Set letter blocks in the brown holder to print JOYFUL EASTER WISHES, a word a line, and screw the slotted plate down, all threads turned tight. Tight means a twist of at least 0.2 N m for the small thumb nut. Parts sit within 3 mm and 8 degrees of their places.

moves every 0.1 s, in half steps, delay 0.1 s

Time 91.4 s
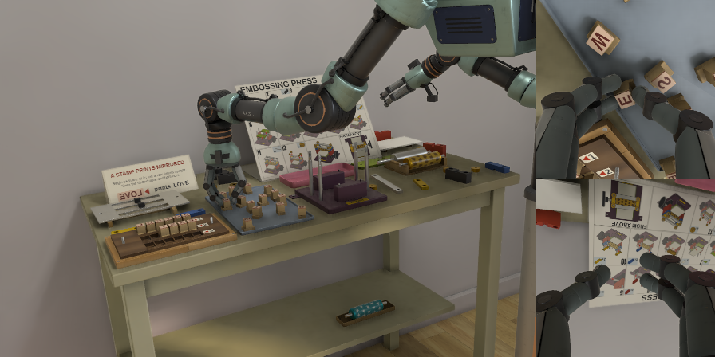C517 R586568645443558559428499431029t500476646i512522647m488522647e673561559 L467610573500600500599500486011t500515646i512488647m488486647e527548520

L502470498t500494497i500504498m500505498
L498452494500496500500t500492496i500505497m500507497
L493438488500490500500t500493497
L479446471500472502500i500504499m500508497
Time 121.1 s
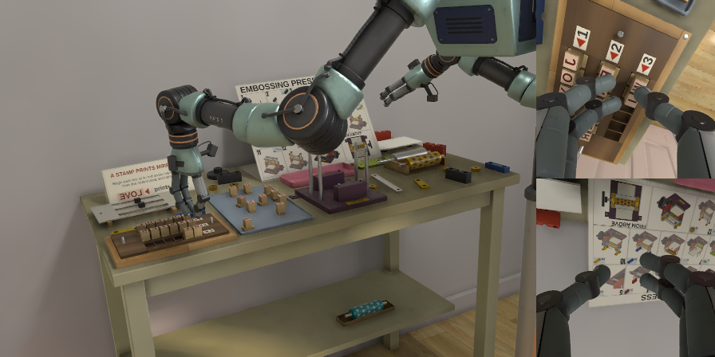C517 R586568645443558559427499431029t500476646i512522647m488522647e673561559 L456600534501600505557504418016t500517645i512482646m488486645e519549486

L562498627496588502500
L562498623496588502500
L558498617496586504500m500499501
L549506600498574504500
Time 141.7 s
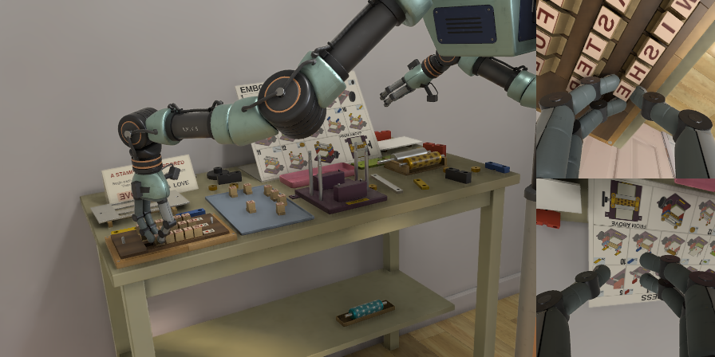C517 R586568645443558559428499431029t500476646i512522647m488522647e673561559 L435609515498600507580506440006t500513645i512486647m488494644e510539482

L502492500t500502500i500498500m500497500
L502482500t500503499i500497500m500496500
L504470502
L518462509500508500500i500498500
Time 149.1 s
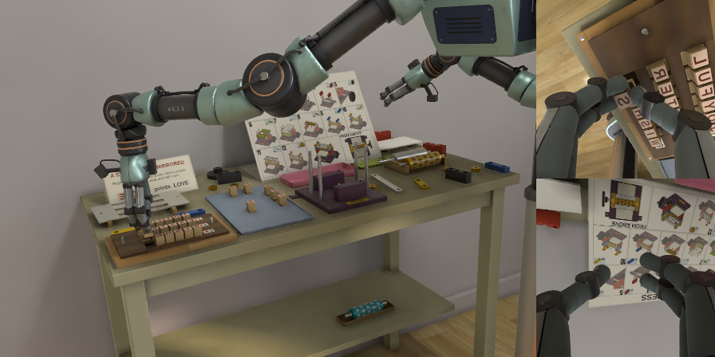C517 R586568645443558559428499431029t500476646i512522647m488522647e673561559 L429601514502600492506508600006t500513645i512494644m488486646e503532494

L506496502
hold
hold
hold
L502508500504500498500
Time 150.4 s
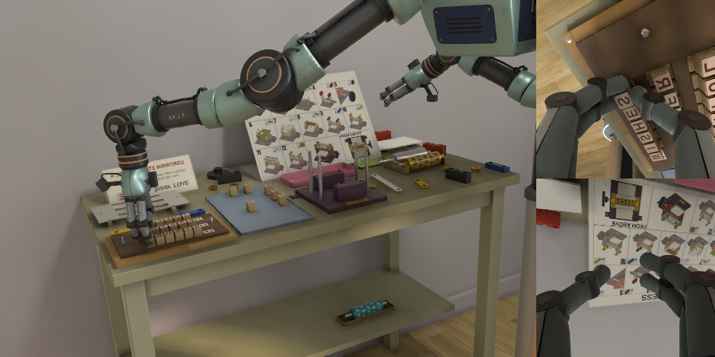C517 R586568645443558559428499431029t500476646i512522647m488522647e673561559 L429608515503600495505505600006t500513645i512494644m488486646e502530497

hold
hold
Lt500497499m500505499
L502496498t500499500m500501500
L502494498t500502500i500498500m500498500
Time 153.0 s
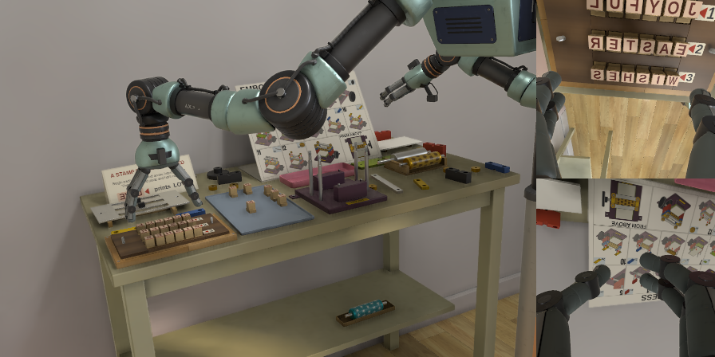C517 R586568645443558559428499431029t500476646i512522647m488522647e673561559 L441595520499600499596501527126t500575646i512427647m488427647e511540480

L527498511502572498500
L520498509502552498500
L512496505500534498500
hold
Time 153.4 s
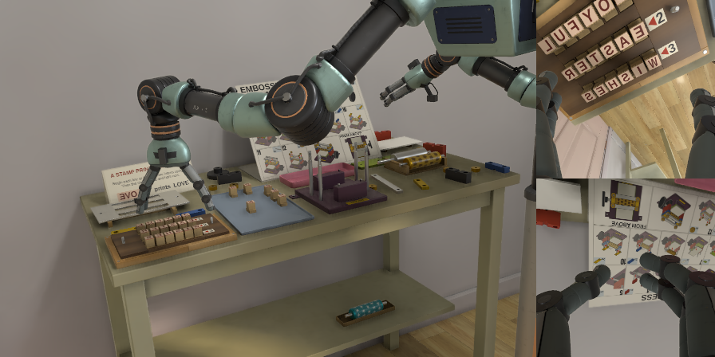C517 R586568645443558559428499431029t500476646i512522647m488522647e673561559 L446595522500600500598500480126t500575646i512426647m488426647e512541479

L504498500500504500500
hold
hold
hold
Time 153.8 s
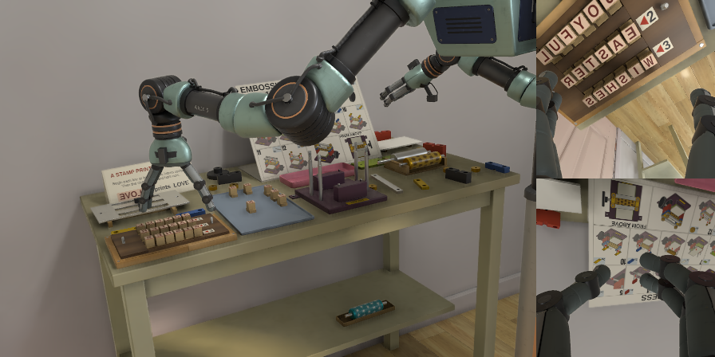C517 R586568645443558559428499431029t500476646i512522647m488522647e673561559 L446595522500600500597500476126t500575646i512426647m488426647e513541478

B500504496
B500512490
B501522482
B502530475
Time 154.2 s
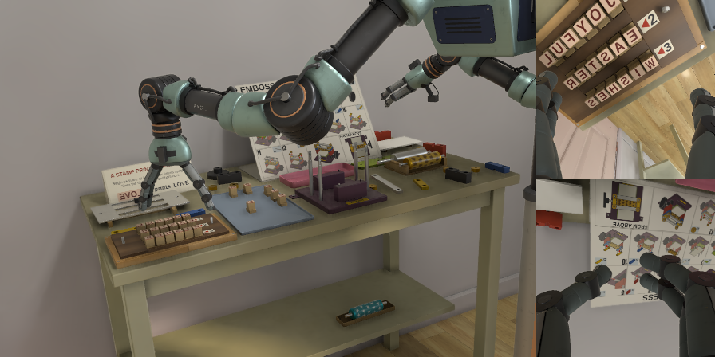C517 R587568644444558560426498433029t500476646i512522647m488522647e671561554 L445594524500600500597500474126t500575646i512426647m488426647e508541478

B503538469
B504545463
B505552456
B506557451
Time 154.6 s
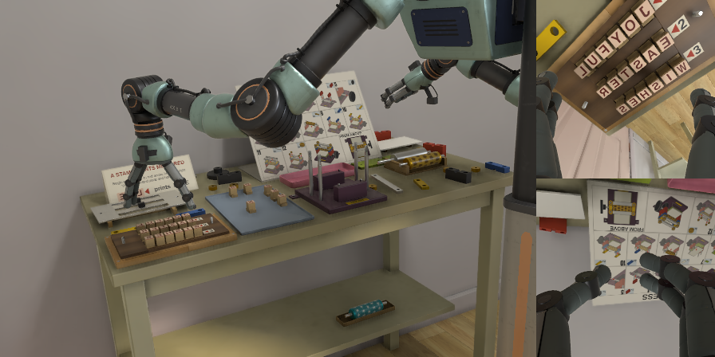C517 R585568636451558565420499440029t500476646i512522647m488522647e659561537 L432594530500600500594500465126t500575646i512426647m488426647e489541480

B506562448
B506566445
B507568443
B508569441
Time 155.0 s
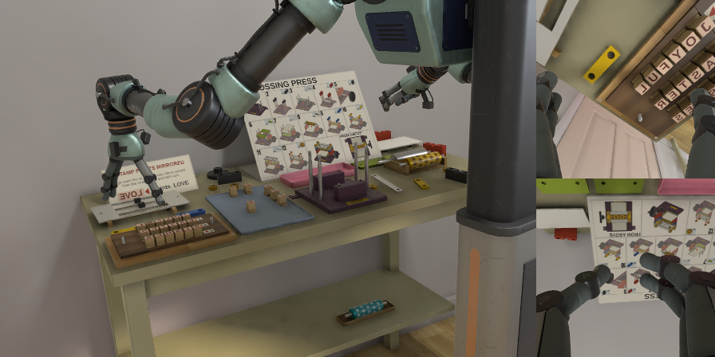C517 R582568624462558572411499454029t500476646i512522647m488522647e639561514 L414595544500600500587500450126t500575646i512426647m488426647e462541485

B508571440
B507570441
B507568443
B507564446
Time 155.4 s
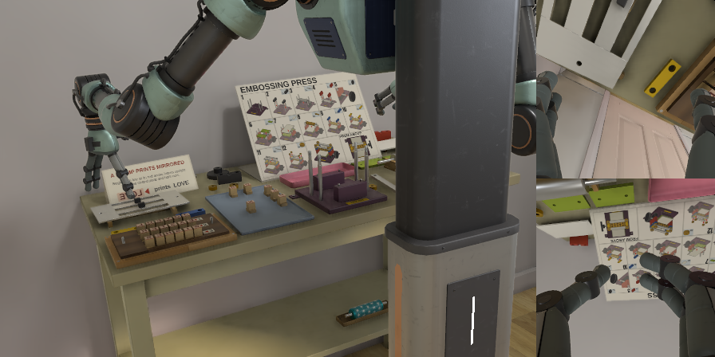C517 R576568611475558578404499470029t500476646i512522647m488522647e613561493 L396595563500600500577500436126t500575646i512426647m488426647e433541496

B506560449
B505555453
B504548459
B504542464
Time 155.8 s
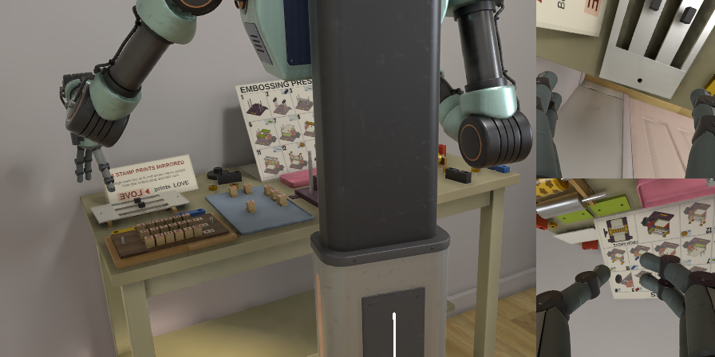C517 R569568601487558581401499485029t500476646i512522647m488522647e590561480 L384595581500600500566499425126t500575646i512426647m488426647e412542509

B503534471
B502526478
B501519484
B500510491
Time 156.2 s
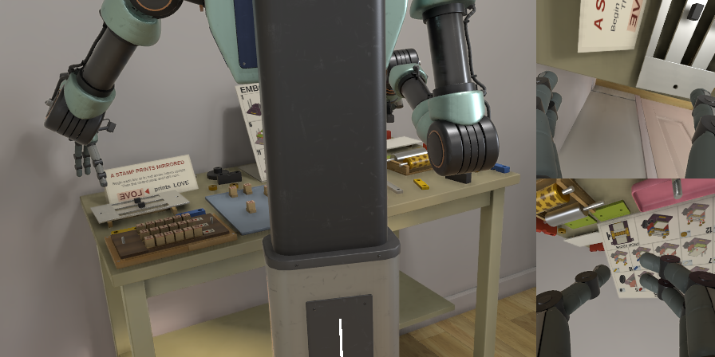C517 R565568597494558581400499493029t500476646i512522647m488522647e577561474 L379595591500600500560499420126t500575646i512426647m488426647e402542516

hold
hold
hold
hold
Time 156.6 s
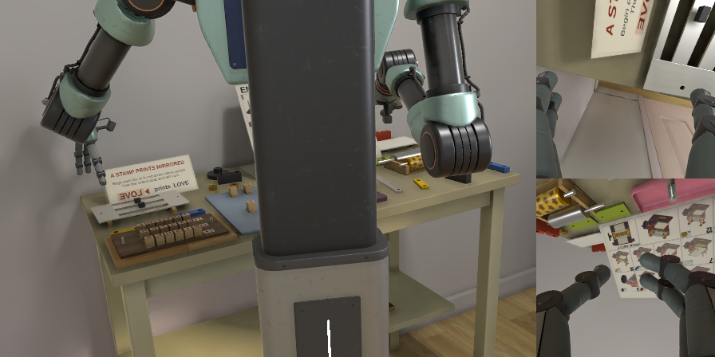C517 R565568596495558581400499494029t500476646i512522647m488522647e577561474 L379594592500600500559500419126t500575646i512426647m488426647e402542516

hold
hold
hold
hold
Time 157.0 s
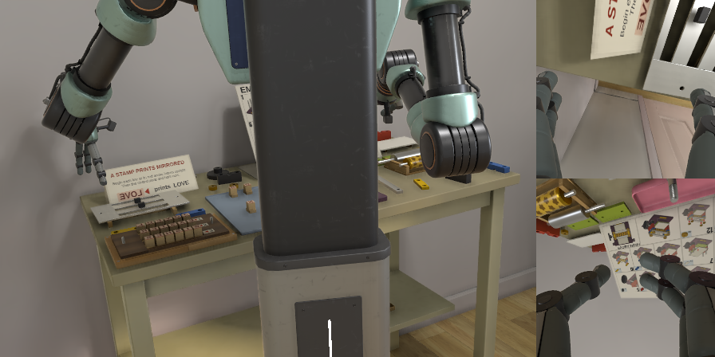C517 R565568596495558581400499494029t500476646i512522647m488522647e576561474 L379595592500600500559500419126t500575646i512426647m488426647e402541516

hold
L518486493500502500500
L535478486500506500500
L565482475500510500500
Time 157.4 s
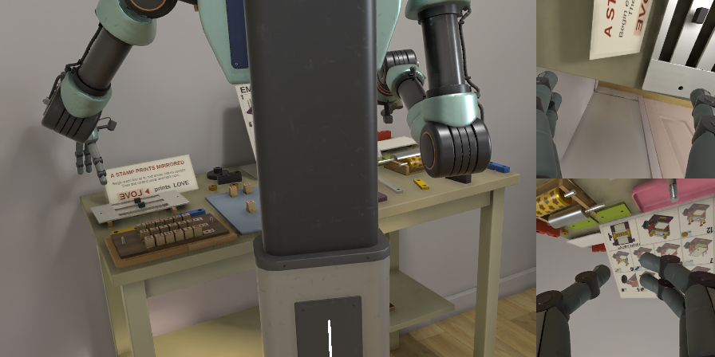C517 R565568596495558581400499494029t500476646i512522647m488522647e576561474 L381593592500600500558500419126t500575646i512426647m488426647e402542514

L592494466500512500500
L608510459500514500500
L606524461500516500500
L581542470500512500500
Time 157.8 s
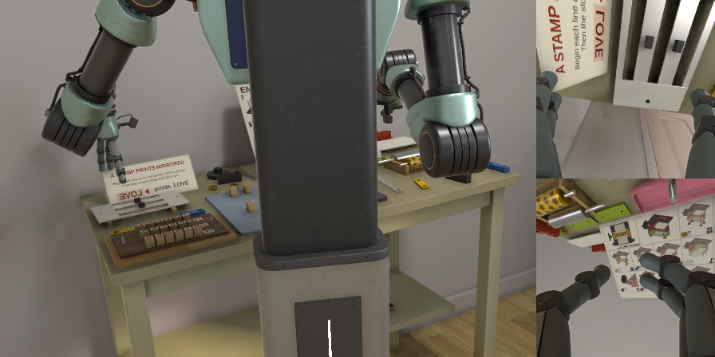C517 R565568596495558581400499494029t500476646i512522647m488522647e576561474 L400594584500600500550500413126t500575646i512426647m488426647e408550505

L551554482500508500500
L524548491
L508530496
L500514498
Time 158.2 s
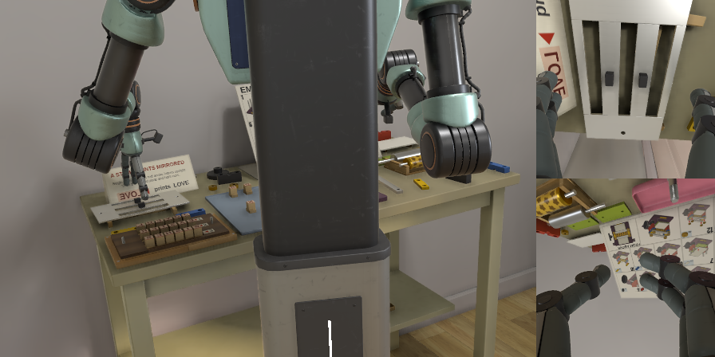C517 R565568596495558581400499494029t500476646i512522647m488522647e576561474 L410604581499600500545500411126t500575646i512426647m488426647e415555502

hold
hold
hold
hold
hold
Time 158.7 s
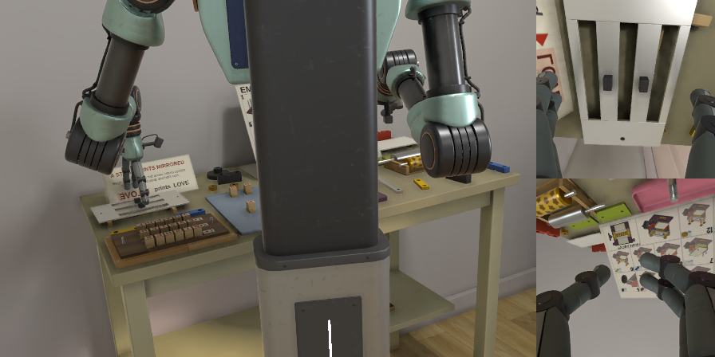C517 R565568596495558581400499494029t500476646i512522647m488522647e576561474 L410605581500600500545500411126t500575646i512426647m488426647e415555502

L500498500
hold
hold
hold
L502508498
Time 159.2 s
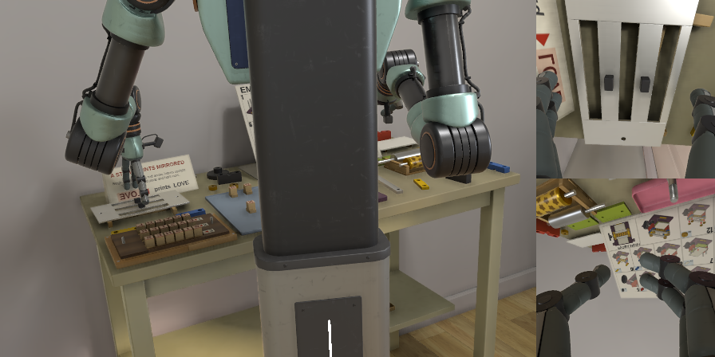C517 R565568596495558581400499494029t500476646i512522647m488522647e576561474 L410605581500600500545500411126t500575646i512426647m488426647e415555502

L502518496
L500524496
L500524498
L500520498
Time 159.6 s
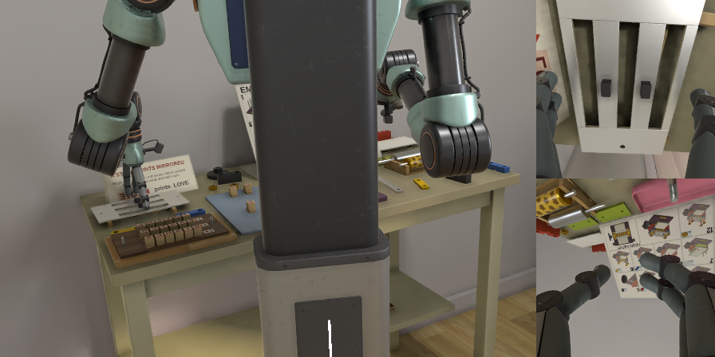C517 R565568596495558581400499494029t500476646i512522647m488522647e576561474 L410610581500600500545500411126t500575646i512426647m488426647e417556502

L502516498
L502508498
hold
hold
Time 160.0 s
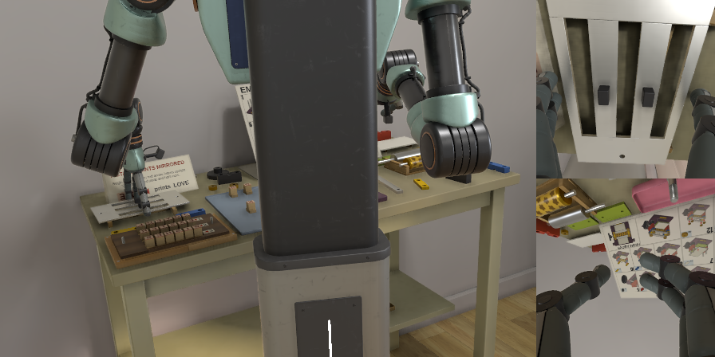C517 R565568596495558581400499494029t500476646i512522647m488522647e576561474 L410612581500600500545500411126t500575646i512426647m488426647e418556502

L500498500t500491500i500509500m500509500
L500500500500498498500t500493501i500502500m500502500
Lt500491503i500506502m500506502
L502496498t500499500i500501500m500501500
Lt500490503i500509502m500509502
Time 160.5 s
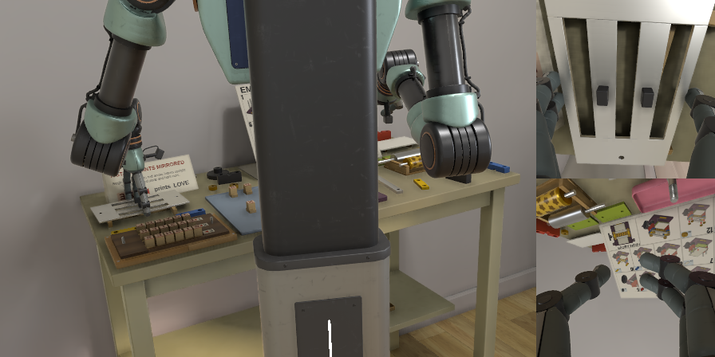C517 R565568596495558581400499494029t500476646i512522647m488522647e576561474 L410612581501600500546500411122t500569647i512430648m488430648e418556502

Lt500481503i500515503m500515503
L502484498t500476504i500517503m500517503
L502466498i500517503m500517503
L500442498t500477503i500518503m500518503
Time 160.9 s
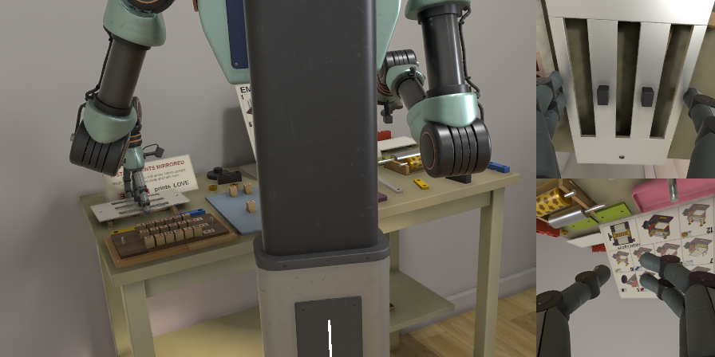C517 R565568596495558581400499494029t500476646i512522647m488522647e576561474 L410608581501600500546499411118t500568647i512433648m488433648e417556502

L504428492
L515438473500502500500i500517503m500517503
L526462453
L539482428500502500500
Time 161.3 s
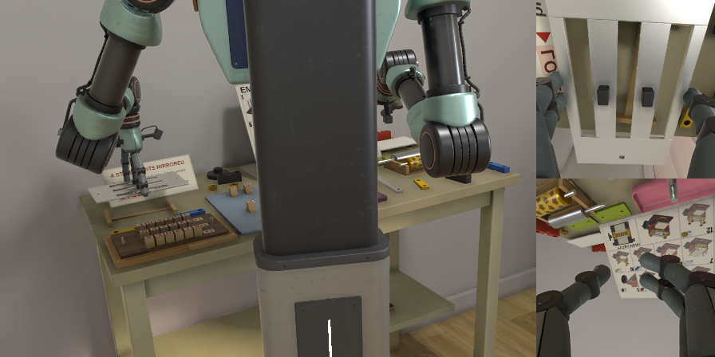C517 R565568596495558581400499494029t500476646i512522647m488522647e576561474 L412598576500600500545500411118t500568647i512432648m488432648e411553498

L550492410
L553496403500502500500
L555498399
L553498403500502498500
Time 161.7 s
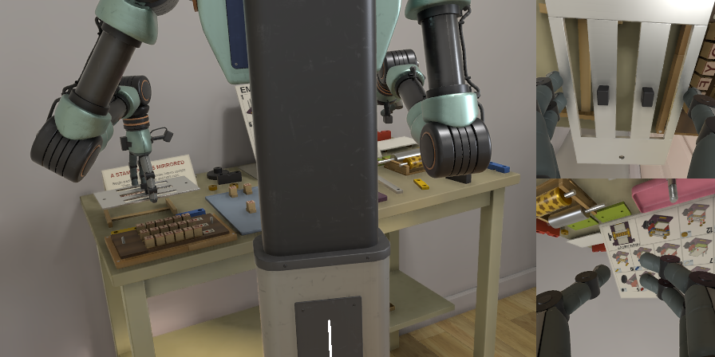C517 R565568596495558581400499494029t500476646i512522647m488522647e576561474 L423597556500600501544501410118t500568647i512432648m488432647e408551479

L555498401
L553498403500502500500
L550502410500502500500
L541516428
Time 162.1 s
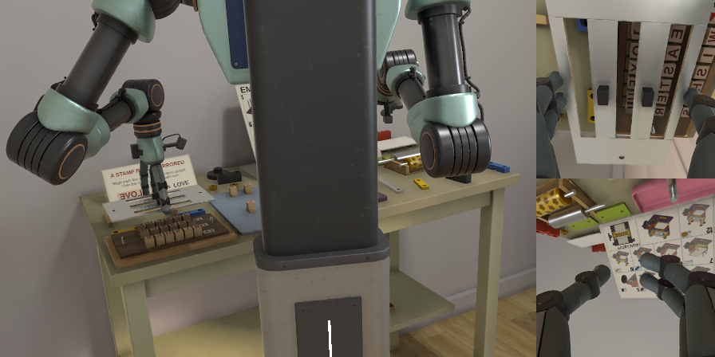C517 R565568596495558581400499494029t500476646i512522647m488522647e576561474 L434597536500600501543501410118t500568647i512432648m488432647e411546460

L530530451498502500500
L515532475
L506524492
L500512500
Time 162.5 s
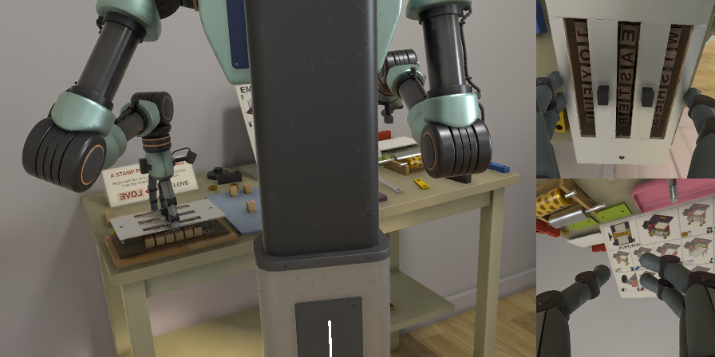C517 R565568596495558581400499494029t500476646i512522647m488522647e576561474 L438604529500600500542500409118t500568647i512432648m488432647e422547451

L500504500
hold
hold
hold
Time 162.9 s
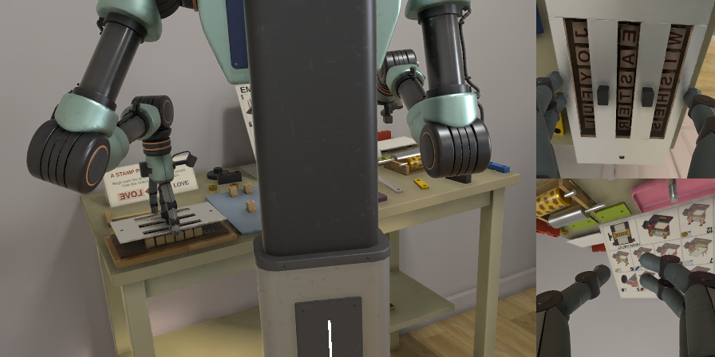C517 R565568596495558581400499494029t500476646i512522647m488522647e576561474 L438604529500600500542500409118t500568647i512432648m488432647e422548451

L500502500498500498500
L500506500
L500508500
L502508500
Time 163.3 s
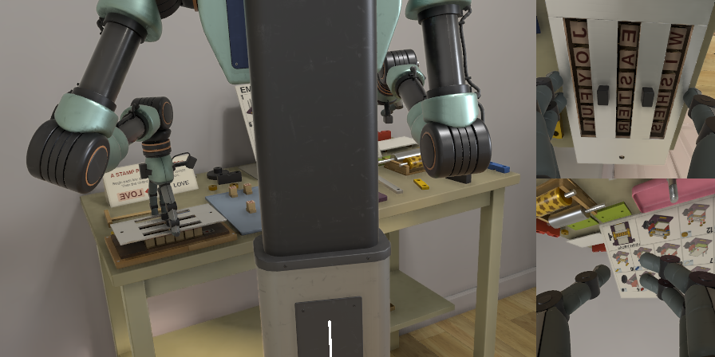C517 R565568596495558581400499494029t500476646i512522647m488522647e576561474 L438606529501600499542499409118t500568647i512432648m488432647e422548452

L502508500500502500500
L502508500
L500508498
L500508498
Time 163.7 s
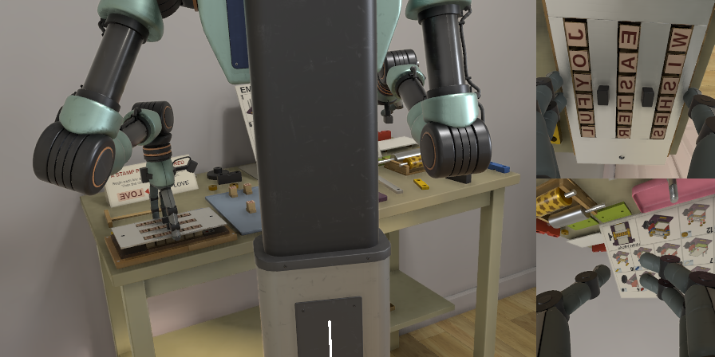C517 R565568596495558581400499494029t500476646i512522647m488522647e576561474 L438608529501600499541499409118t500568647i512432648m488432647e424549451

L500510498
L502510500
L502506500
L502504500
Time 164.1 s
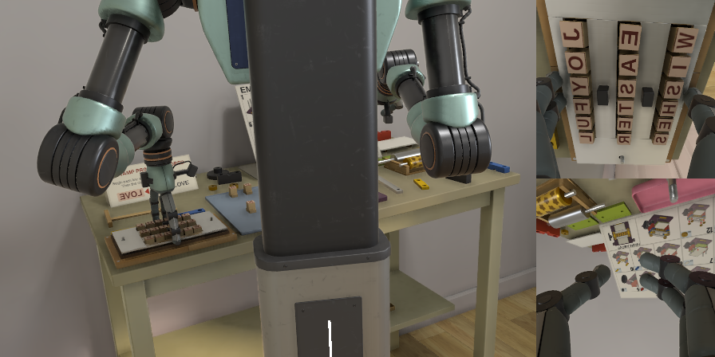C517 R565568596495558581400499494029t500476646i512522647m488522647e576561474 L438610529501600499541499409118t500568647i512432647m488432647e426549451

L500504498
L500498500500500500500
hold
hold
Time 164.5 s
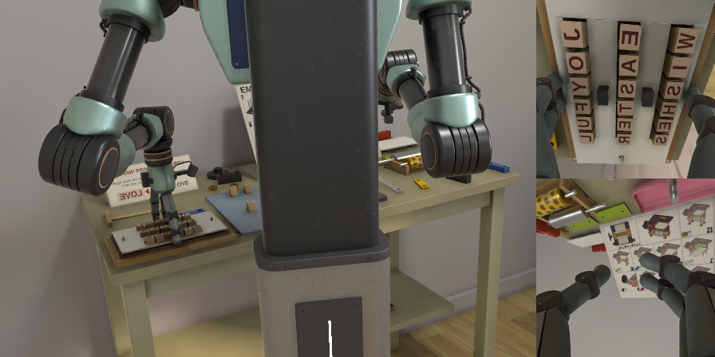C517 R565568596495558581400499494029t500476646i512522647m488522647e576561474 L438610529501600499541499409118t500568647i512432647m488432647e426549451

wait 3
L500498498t500481503i500514503m500514503
Lt500493502i500505502m500505502
Lt500501500i500499500m500499500
L502496500t500502500i500498500m500498500
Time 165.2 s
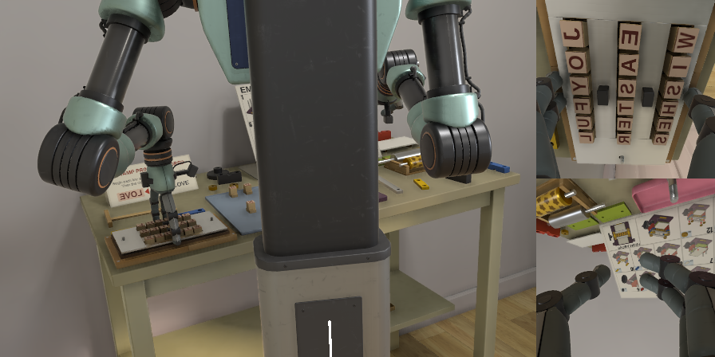C517 R565568596495558581400499494029t500476646i512522647m488522647e576561474 L438610529501600500541499409120t500568647i512431647m488431647e426549451

L502494500t500503500i500497500m500497500
L500494500t500503500
L500486498t500504500i500498500m500498500
L500474498i500498500m500498500
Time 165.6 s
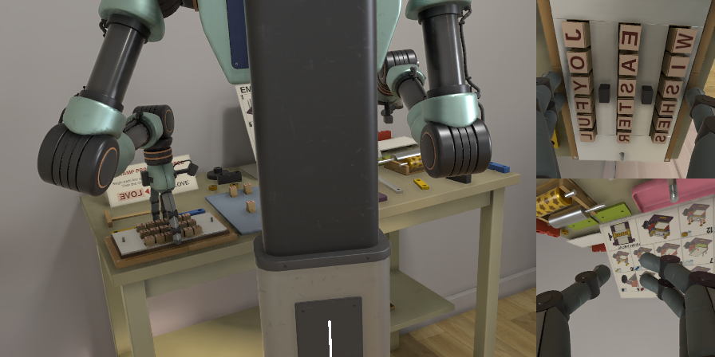C517 R565568596495558581400499494029t500476646i512522647m488522647e576561474 L438609529501600499541499409126t500572647i512428647m488428647e425549451

L500462498t500502499
L500454500t500501499
L500458500
L500468500
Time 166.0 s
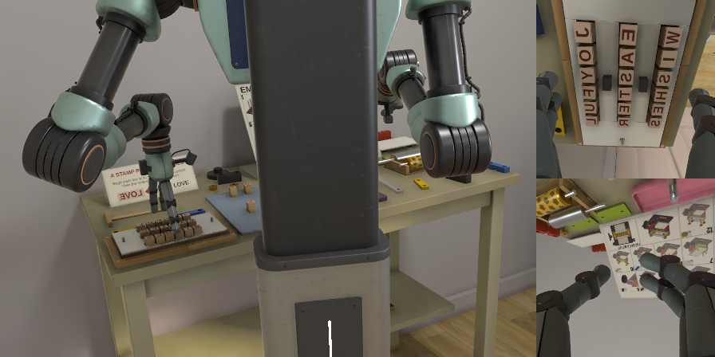C517 R565568596495558581400499494029t500476646i512522647m488522647e576561474 L438600529501600500541499409126t500575646i512426647m488426647e417546453

L502482500498500498500
hold
hold
hold
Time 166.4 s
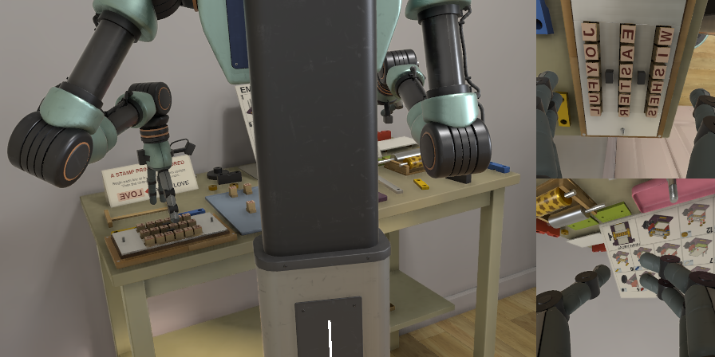C517 R565568596495558581400499494029t500476646i512522647m488522647e576561474 L438598529502600499541498409126t500575646i512426647m488426647e415545454

Li500500499
hold
L500500498
Li500499500
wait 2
R516498503494502500500 L503500516500502500500t500492500i500510500m500508499
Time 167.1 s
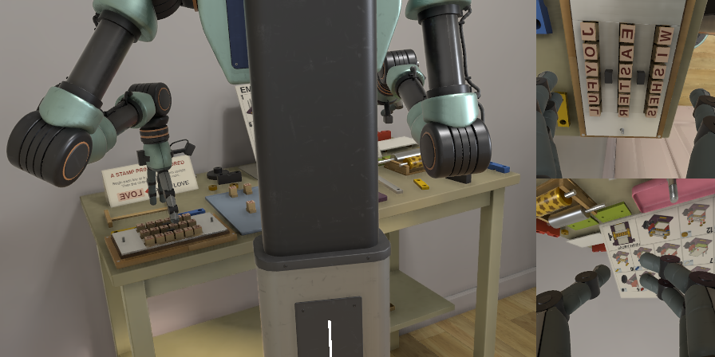C517 R565568596495558581400499494029t500476646i512522647m488522647e576561474 L438598529502600499541498409126t500575646i512426647m488426647e414545454

R535498510488504501500 L506500534502506502500t500488500i500512500m500512499
R553498517482506499500 L513498553502512502500t500489500i500511500
R567500521476506499500 L515498565500516502500t500491499i500510499m500510499
R573498521474508499500 L515498571500516500500t500493500i500511500m500512500
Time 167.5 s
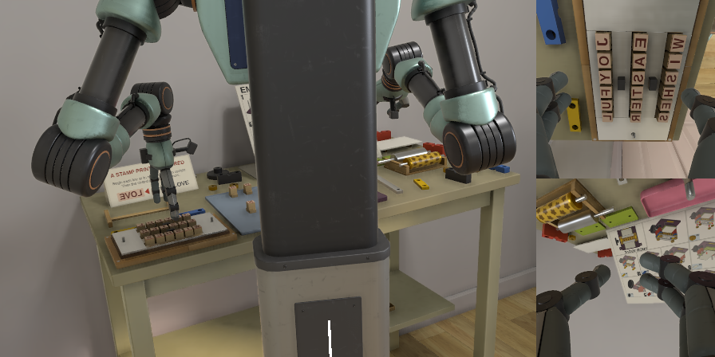C517 R573568598497566575400499498029t500476646i512522647m488522647e601558487 L439598537501600500536499407108t500563646i512438647m488438646e428556463

R577500522472510499500 L516498575502516500500t500494500i500511500m500513500
R583502524468510500500 L514498581504518502500t500494500i500512500m500513500
R589504526466510500500 L514498587506522502500t500493500i500512500m500512500
R604522529460512502500 L519498603504524502500t500493500i500511500m500512500
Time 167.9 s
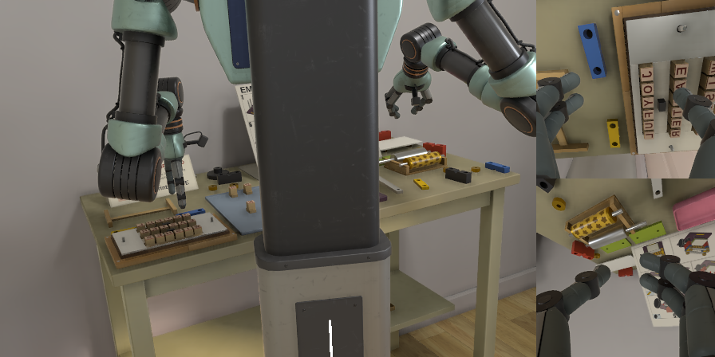C517 R594569604503583556400499506029t500476646i512522647m488522647e629541504 L443598557501600501521501402084t500555646i512453647m488454646e443564481

R618546534456514504500 L522498617502526502500t500492500i500512500m500512500
R616558534458514504500 L520498617500526502500t500491500i500512500m500512500
R608564531460512504500 L517498609498526500500t500491500i500512500m500512500
R593564526464510504500 L515498595498522500500t500491500i500512500m500512500
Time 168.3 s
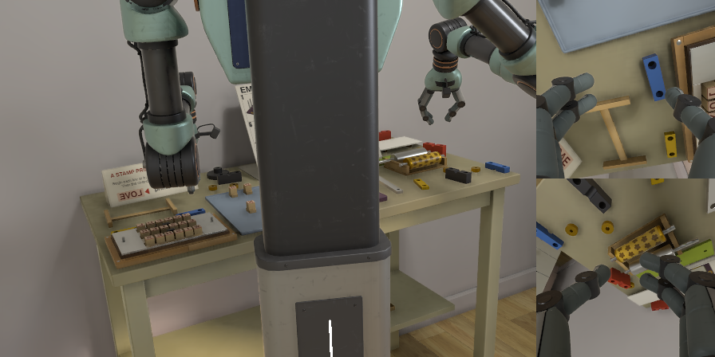C517 R616579610504595531401499515029t500476646i512522647m488522647e629538518 L448598580500600501504501400064t500546646i512465647m488466646e454564506

R579560520470510503500 L514498587500520500500t500491500i500511500m500506500
R567556517474508503500 L514498581502520500500t500488500i500506500m500505500
R563556517476506503500 L512498580502520500500t500488500i500504500m500504500
R549562514482506501500 L514498579502518500500t500488500i500502500
